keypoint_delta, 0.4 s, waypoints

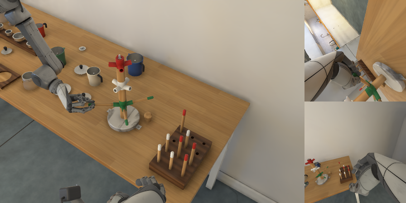R -28 538 266, -26 77 59, 92 1 40, 30, tips 15 28 134, 25 73 136, 7 74 135, -11 43 72. L -237 896 837, 97 22 13, -8 -24 97, 2, tips 17 -41 134, 27 -57 136, 7 -59 136, -11 -43 62. Base. Camera 1026, 2 72 69, 100 -3 0

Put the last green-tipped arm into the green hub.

R501500499 L506502504500501496500499504t502489496i498507498m500506497r500500500 B500500500
